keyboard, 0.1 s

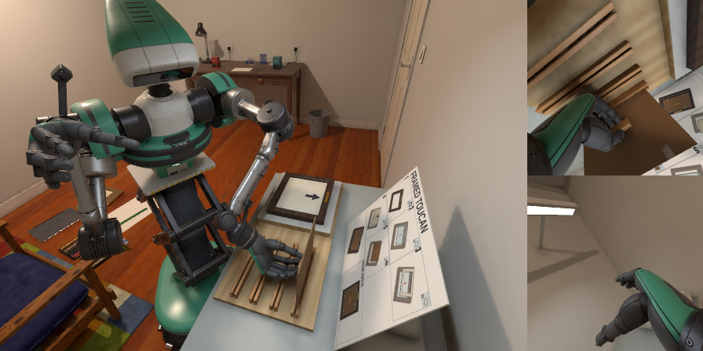R -236 175 343, 95 12 -29, -24 -35 -91, 96, tips 15 -12 123, 21 106 124, 4 106 125, -13 107 122, -28 104 102. L 68 593 479, 96 6 -26, 5 -100 -3, 11, tips 16 -34 124, 21 -59 126, 4 -59 125, -12 -59 122, -27 -55 109. Base. Camera 1463, -2 56 83, 100 4 0

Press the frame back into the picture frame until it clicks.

L> a1 r11 x11 index 1 1 -1
